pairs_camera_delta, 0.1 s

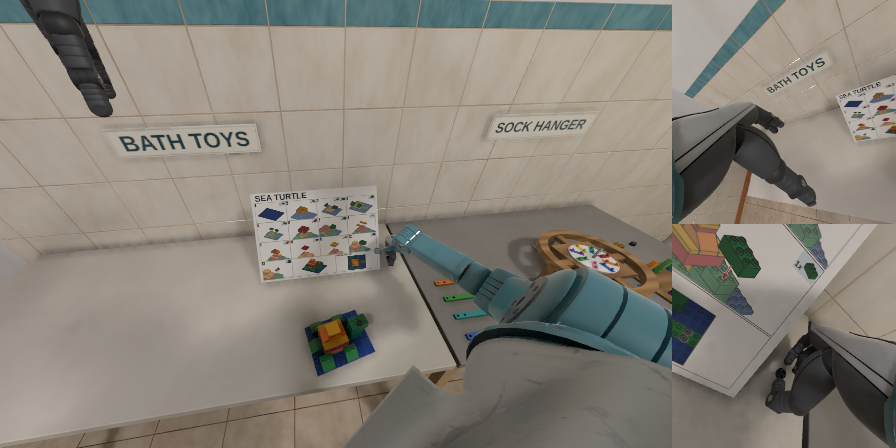R 202 132 861, 0 78 62, 4 -62 78, 15, tips 18 26 106, 17 68 108, 6 43 74. L -246 -135 232, 0 79 62, 63 48 -61, 96, tips 15 12 123, 21 -106 124, 4 -106 125. Base. Camera 635, 0 -79 -62

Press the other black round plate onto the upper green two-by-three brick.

R: position x=+1 y=+5 z=+4 rotation rx=+0.1 ry=+0.0 rz=+0.0 grip=-1 thumb thumb_x=+0 thumb_y=+0 thumb_z=+0 index index_x=+0 index_y=+0 index_z=+0 middle middle_x=+0 middle_y=+0 middle_z=-1 | base forward=+0 left=+0 turn_left=+0.0
